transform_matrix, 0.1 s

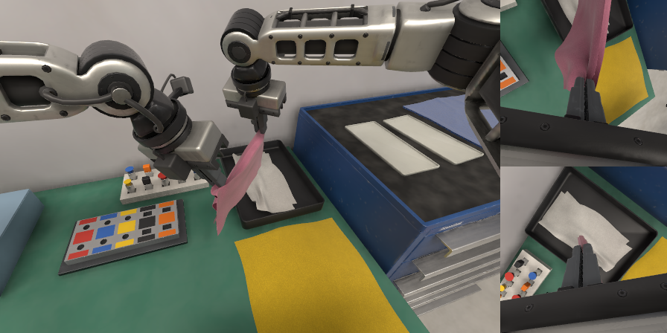R 543 -209 199, 27 -26 -93, -70 -72 0, 2. L 407 -74 198, 10 -44 -89, -67 -69 26, 2. Base. Head -20 40. Camera 120 -29 466, 72 -26 -64, -34 -94 0
right matrix: 0.666 -0.695 0.269 0.543 -0.644 -0.719 -0.262 -0.209 0.375 0.001 -0.927 0.199; gripper: 0.002
left matrix: 0.735 -0.671 0.098 0.407 -0.575 -0.693 -0.436 -0.074 0.361 0.264 -0.895 0.198; gripper: 0.002
base: 0.000 0.000 0.000
head: -0.350 0.698

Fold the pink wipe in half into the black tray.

right matrix: 0.719 -0.627 0.299 0.564 -0.580 -0.779 -0.239 -0.225 0.383 -0.002 -0.924 0.198; gripper: 0.000
left matrix: 0.791 -0.600 0.119 0.416 -0.493 -0.741 -0.455 -0.102 0.362 0.301 -0.882 0.197; gripper: 0.000
